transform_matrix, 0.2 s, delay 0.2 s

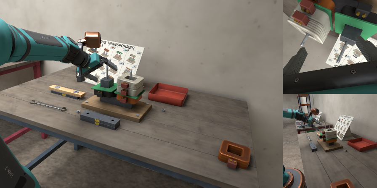R 528 91 199, 79 -22 -57, -20 79 -58, 110. Camera -224 -523 520, 81 44 -39, 51 -86 8
matrix: -0.574 -0.199 0.794 0.528 -0.575 0.789 -0.217 0.091 -0.584 -0.581 -0.567 0.199; gripper: 0.110

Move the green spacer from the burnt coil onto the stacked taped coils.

matrix: -0.502 -0.089 0.860 0.511 -0.804 0.414 -0.426 0.149 -0.319 -0.906 -0.279 0.153; gripper: 0.070
